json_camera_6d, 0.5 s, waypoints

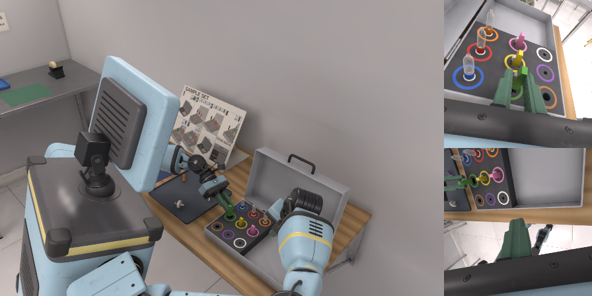R 157 251 1071, -25 53 81, 68 69 -24, 0. L 27 223 1350, 58 76 -28, -69 27 -67, 17. Base. Camera 1022, 0 -83 -56
{"right": {"position": [0.157, 0.251, 1.071], "rotation": [0.686, -0.495, 0.534, 0.684, 0.689, -0.239], "gripper": 0.000}, "left": {"position": [0.027, 0.223, 1.350], "rotation": [0.435, -0.588, -0.682, -0.687, 0.274, -0.673], "gripper": 0.017}, "base": [0.000, 0.000, 0.000]}

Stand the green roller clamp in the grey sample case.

{"right": {"position": [0.157, 0.251, 1.071], "rotation": [0.687, -0.495, 0.532, 0.683, 0.690, -0.240], "gripper": 0.000}, "left": {"position": [0.028, 0.228, 1.352], "rotation": [0.435, -0.587, -0.683, -0.687, 0.274, -0.673], "gripper": 0.000}, "base": [0.000, 0.000, 0.000]}
